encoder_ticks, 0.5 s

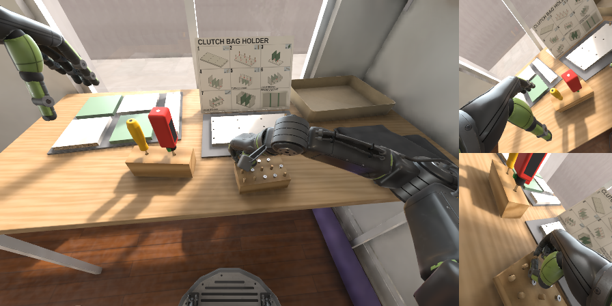R joints 69 37 -70 122 54 -73 41, 435 -30 44, 5 5 -100, 76 65 7, 1, tips 17 33 106, 19 54 108, 6 43 74, -10 40 66, -22 39 59. L joints 139 67 -92 116 98 -96 50, 382 281 306, 0 0 -100, -100 0 0, 96, tips 15 12 123, 21 -106 124, 4 -106 125, -13 -107 122, -28 -104 102. Torso joints 288. Base. Head 0 47. Camera 101 1 456, 68 0 -73, 0 -100 0
2838,2472,1257,3441,2657,1215,2514,1,17,33,106,19,54,108,6,43,74,-10,40,66,-22,39,59,3629,2811,1000,3371,3166,957,2612,96,15,12,123,21,-106,124,4,-106,125,-13,-107,122,-28,-104,102,288,0,0,2048,2049,2585

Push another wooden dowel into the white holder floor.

2859,2468,1271,3442,2682,1197,2515,0,18,38,105,19,52,106,6,43,69,-10,40,61,-20,40,56,3629,2811,1000,3371,3166,957,2612,96,15,12,123,21,-106,124,4,-106,125,-13,-107,122,-28,-104,102,288,0,0,2048,2047,2584
